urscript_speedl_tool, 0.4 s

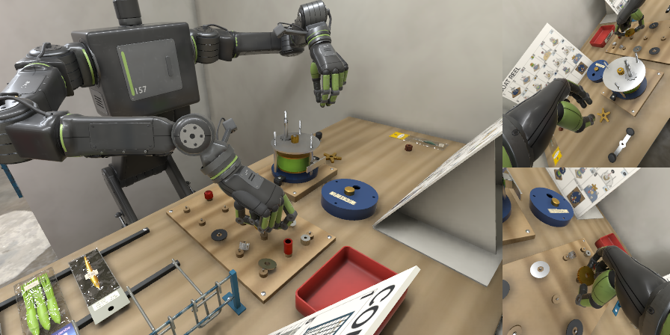R 2 374 423, 1 100 0, 95 -1 -31, 21, tips 17 21 107, 17 71 108, 6 44 64, -10 41 58, -22 41 53. L 174 236 761, 0 100 1, -29 -1 96, 20, tips 15 -29 124, 24 -64 125, 6 -64 125, -10 -40 66, -21 -39 60. Base. Camera 408, -3 49 87, 100 7 0

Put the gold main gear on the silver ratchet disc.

speedl(in_tool([0.103, -0.005, -0.146, 0.00, 0.00, -0.08]), a=5) # right
rq_move(238) # right
set_thumb([0.000, 0.000, 0.000]) # right
set_index([0.000, 0.000, 0.000]) # right
set_middle([0.000, 0.003, -0.004]) # right
set_ring([-0.002, 0.004, -0.003]) # right
set_little([-0.001, 0.002, -0.004]) # right
speedl(in_tool([0.000, 0.000, 0.000, 0.00, 0.00, 0.00]), a=5) # left
rq_move(201) # left
set_thumb([0.000, 0.000, 0.000]) # left
set_index([0.000, 0.000, 0.000]) # left
set_middle([0.000, 0.000, 0.000]) # left
set_ring([0.000, 0.000, 0.000]) # left
set_little([0.000, 0.000, 0.000]) # left
set_base([0.000, 0.000, 0.000])
